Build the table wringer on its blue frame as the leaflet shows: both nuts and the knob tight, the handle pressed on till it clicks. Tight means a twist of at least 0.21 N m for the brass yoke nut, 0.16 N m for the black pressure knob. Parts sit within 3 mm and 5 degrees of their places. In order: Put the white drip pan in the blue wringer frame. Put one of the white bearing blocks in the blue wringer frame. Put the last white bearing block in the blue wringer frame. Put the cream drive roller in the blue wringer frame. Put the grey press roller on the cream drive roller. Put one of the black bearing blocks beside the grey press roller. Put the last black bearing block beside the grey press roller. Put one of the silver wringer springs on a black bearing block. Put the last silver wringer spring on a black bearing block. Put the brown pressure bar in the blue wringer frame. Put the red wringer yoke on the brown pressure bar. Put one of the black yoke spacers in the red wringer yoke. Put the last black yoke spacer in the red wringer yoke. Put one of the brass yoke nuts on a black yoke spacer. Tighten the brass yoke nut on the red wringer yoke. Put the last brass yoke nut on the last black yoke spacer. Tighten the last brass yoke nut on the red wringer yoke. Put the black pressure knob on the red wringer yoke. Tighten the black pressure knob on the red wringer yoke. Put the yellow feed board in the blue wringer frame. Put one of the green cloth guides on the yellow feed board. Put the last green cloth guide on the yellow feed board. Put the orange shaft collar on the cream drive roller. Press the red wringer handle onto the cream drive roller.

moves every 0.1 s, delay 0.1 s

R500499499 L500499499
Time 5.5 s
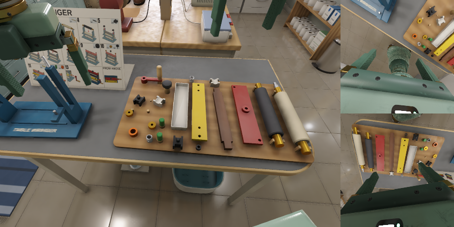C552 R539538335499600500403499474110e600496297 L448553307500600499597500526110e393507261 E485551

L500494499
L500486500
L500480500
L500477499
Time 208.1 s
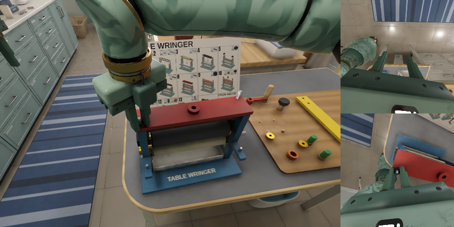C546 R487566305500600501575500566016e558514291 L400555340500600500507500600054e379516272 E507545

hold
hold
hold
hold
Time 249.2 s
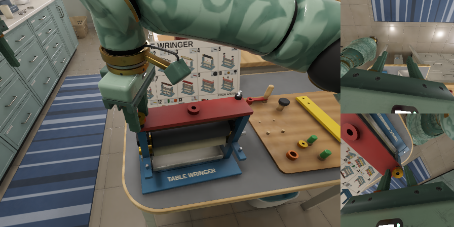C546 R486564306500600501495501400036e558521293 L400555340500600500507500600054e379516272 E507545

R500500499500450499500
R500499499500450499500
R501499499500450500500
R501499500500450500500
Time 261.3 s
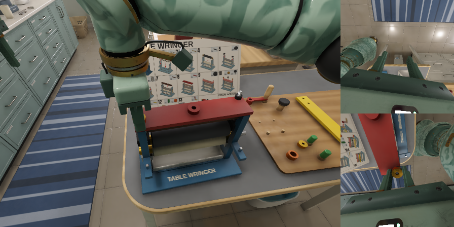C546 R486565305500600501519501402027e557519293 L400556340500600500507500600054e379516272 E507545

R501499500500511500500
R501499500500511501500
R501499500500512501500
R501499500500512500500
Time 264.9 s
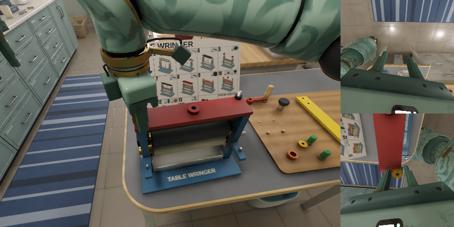C546 R487565306500600501547501412036e558518293 L400556340500600500507500600054e379517272 E507545

hold
R500499499501506500464
R500499499501511500500
R500499499500513500500
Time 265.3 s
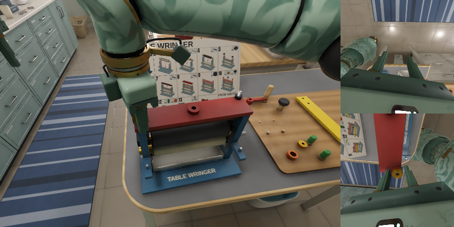C546 R486565305500600502542501409027e558518293 L400556340500600500507500600054e379517272 E507545

R500499500500513500500
R500500500500513500500
R500500500500512501500
R500500500500512501500
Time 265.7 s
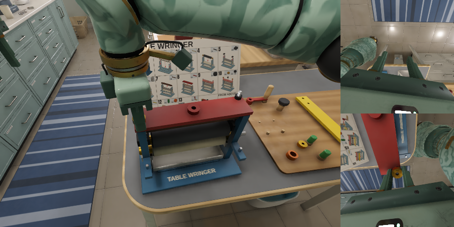C546 R486565306500600501523501403025e557519293 L400556340500600500507500600054e379517272 E507545

R500500500500513500500
R500500500500498500500
hold
hold
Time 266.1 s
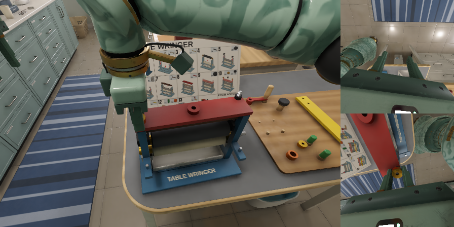C546 R486565306500600501518501402025e558519293 L400556340500600500507500600054e379517272 E507545

hold
hold
R500500500500499500525
hold
hold
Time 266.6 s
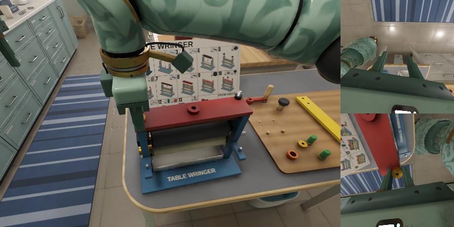C546 R486565306500600501519501402050e558519293 L400556340500600500507500600054e379517272 E507545

hold
R500497499
R500486498
R501474496500498500500
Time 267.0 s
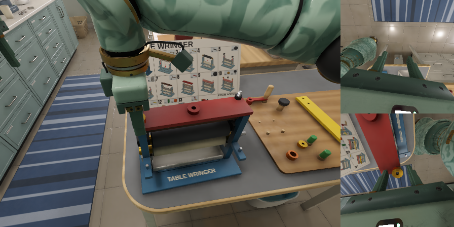C546 R486562305500600501519501402050e557517292 L400556340500600500507500600054e379517272 E507545

R504473482500491500500
R507480465500483500500
R510489454500479500500
R514497451500477500500
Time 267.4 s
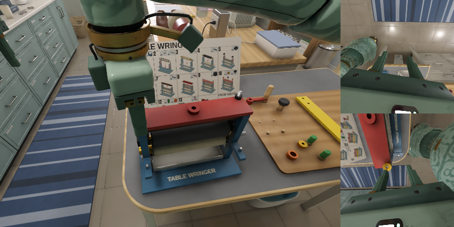C546 R489554292500600501540501408050e561511291 L400556340500600500507500600054e379517272 E507545

R524506464500477500500
R536514482499477500500
R544519499499476500500
R546521511499476499500
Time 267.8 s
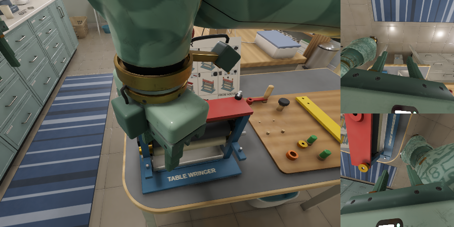C546 R503559283499600501570502429050e576514290 L400556340500600500507500600054e379517272 E507545

R547521516499477499500
R547521517500477499500
R547521517500477499500
R546521517500477499500
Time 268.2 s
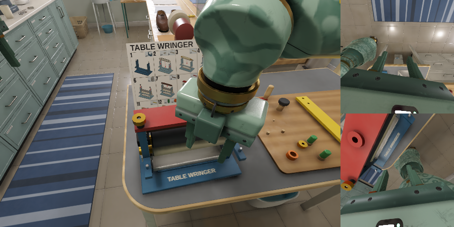C546 R524568291499600500591501458050e597519285 L400556340500600500507500600054e379517272 E507545

R546520517500477499500
R547520517500477500500
R547521517500477500500
R546521517501477499500
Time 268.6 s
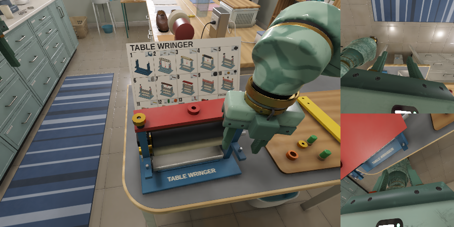C546 R545578299499600499600501493050e614523275 L400556340500600500507500600054e379517272 E507545

R546520518501477499500
R546520518500477499500
R546521518500477499500
R546521517501477500500
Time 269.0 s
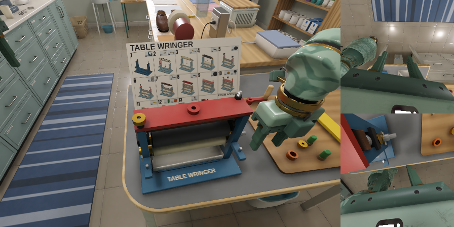C546 R565587307499600499596501528050e624527265 L400556340500600500507500600054e379517272 E507545

R547520517501477500500
R547520518501477499500
R546520518501477499500
R546520518500477499500
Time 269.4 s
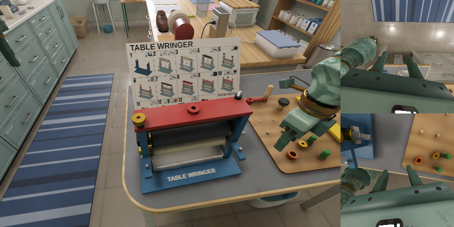C546 R586597315499600500580501560050e629531258 L400556340500600500507500600054e379517272 E507545

R546521518500477499500
R546521518501477500500
R544519517501478500500
R541518516501479499500
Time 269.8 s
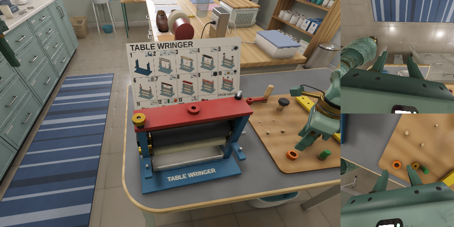C546 R606606323499600500555501584050e630534256 L400556340500600500507500600054e379517272 E507545

R533514514501483499500
R524510510500488500500
R513505506500493500500
hold
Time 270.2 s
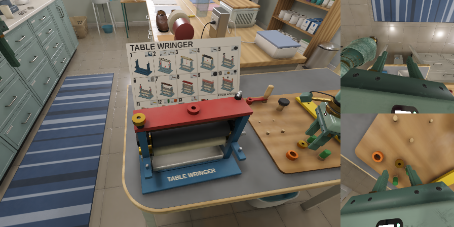C546 R618611327499600499537501593050e629537259 L400556340500600500507500600054e379517272 E507545

R500499500
hold
hold
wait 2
R498508502
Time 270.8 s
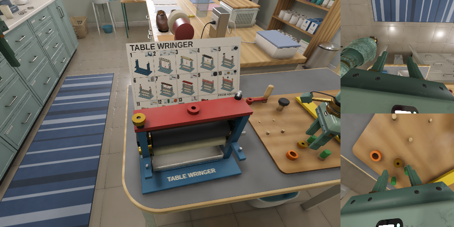C546 R618611328500600500537500593050e629537259 L400556340500600500507500600054e379517272 E507545

R496517504501499499500
R497519504
R498515502
R499512500
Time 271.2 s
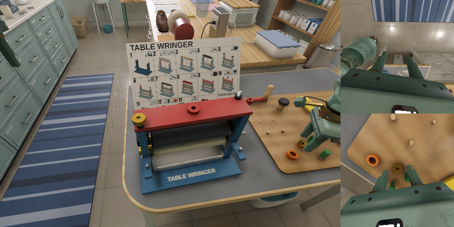C546 R617618329501600500536500593050e627540261 L400556340500600500507500600054e379517272 E507545

R500509500
R500505500
hold
hold
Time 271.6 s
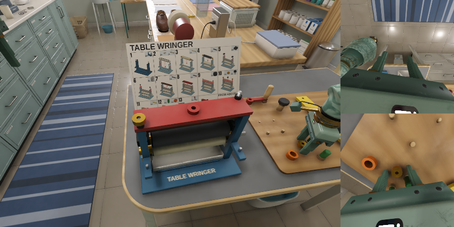C546 R617621329500600501536499593050e627542262 L400556340500600500507500600054e379517272 E507545

R500499499500500500460
R500499499500500500460
R500500499500500500460
R500500500500500500490
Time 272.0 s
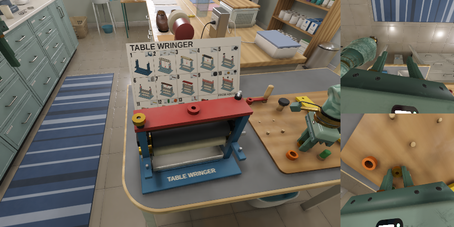C546 R617621329500600500536499593025e627541262 L400556340500600500507500600054e379517272 E507545

R500500500500500500490
R500500500500500500490
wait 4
R500486500500497500500
R499471500500493500500
R496459500500486500500
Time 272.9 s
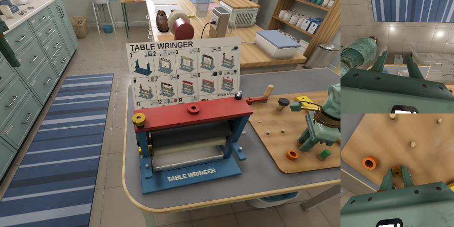C546 R616617329501600501533499594025e628538261 L400556340500600500507500600054e379516272 E507545

R492454500500480500500
R483453500500477500500
R474455499499476500500
R466460499499475500500
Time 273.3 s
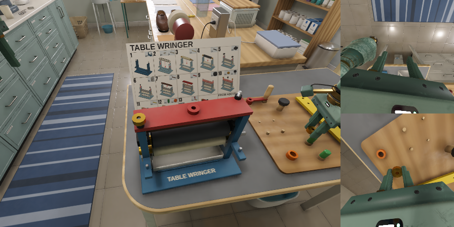C546 R611597329501600502503498600025e628529259 L400556340500600500507500600054e379517272 E507545

R460465499499475500500
R457469499499476500500
R455470499499476500500e485479513
R455470499499475501500e482479514
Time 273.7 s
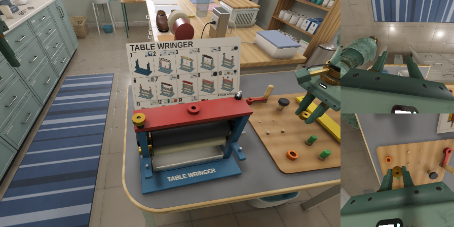C546 R593582329501600501465499594025e623520264 L400556340500600500507500600054e379516272 E507545

R455470499500475501500e481480514
R456472499500476500500
R456470500500476500500
R455470499499476501500
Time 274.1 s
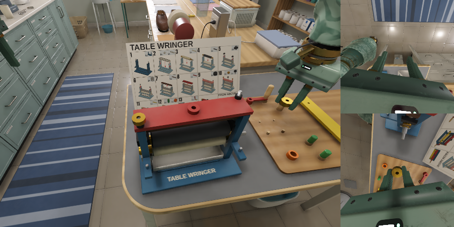C546 R573569328501600501433500574025e613511270 L400555340500600500507500600054e379516272 E507545

R456471499499476501500
R458473500500477500500
R462476500500480500500
R469481498500484500500
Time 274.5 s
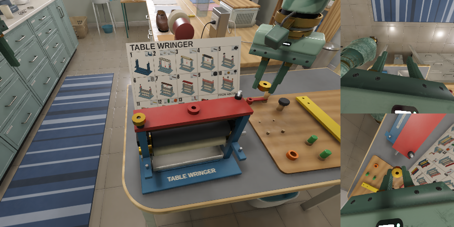C546 R554557328501600500411501545025e601504275 L400555340500600500507500600054e379516272 E507545

R477487499500489500500
R488494499500495501500
R497498500
hold
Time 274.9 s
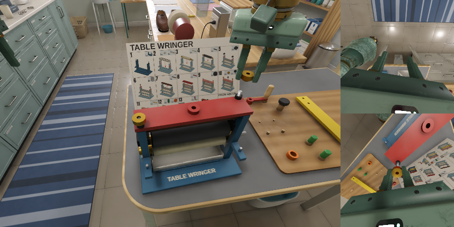C546 R546552328500600500405500532025e597502277 L400555340500600500507500600054e379516272 E507545

R500500499
hold
hold
hold
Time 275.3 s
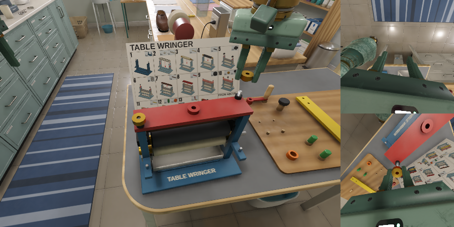C546 R546552328500600500405500532025e597502277 L400555340500600500507500600054e379516272 E507545

R500504500
R499509500
R499512499501500501500
R500511499
